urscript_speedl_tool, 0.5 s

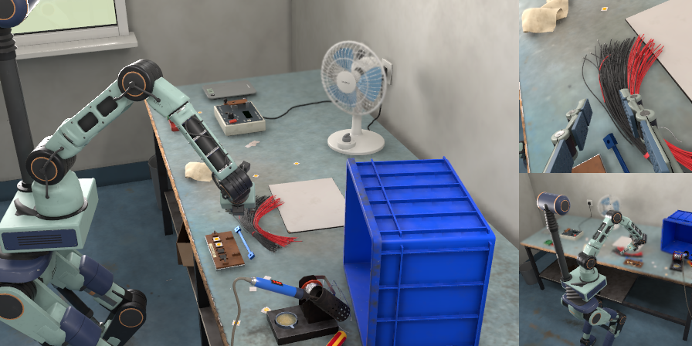R -87 1009 1697, 0 69 72, 100 0 1, 44. Base. Camera 1831, -1 47 88, 100 3 0

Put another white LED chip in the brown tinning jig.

speedl(in_tool([0.158, 0.089, 0.138, -0.28, 0.01, 0.27]), a=5)
rq_move(173)
set_base([0.000, 0.000, 0.000])
